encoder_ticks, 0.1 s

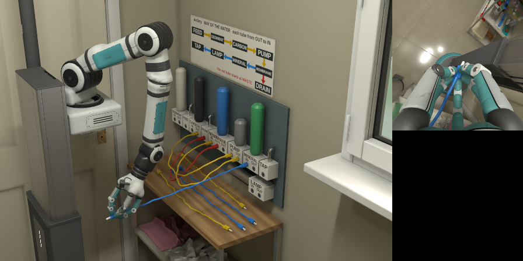R joints 61 57 133 -73 32 -57, 57 -251 953, -58 1 -81, 26 95 -17, 15, tips 0 -15 147, 16 -5 147, 9 12 146, -9 13 146, -16 -5 147. Torso joints 935. Base. Camera -578 -1834 1956, 48 79 -38, 85 -52 -1
2738,2693,3556,1221,2409,1399,15,0,-15,147,16,-5,147,9,12,146,-9,13,146,-16,-5,147,935,0,0,2048

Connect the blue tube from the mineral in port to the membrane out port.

2743,2694,3558,1211,2409,1406,14,0,-15,147,14,-5,146,9,12,147,-9,12,146,-14,-5,146,935,0,0,2048
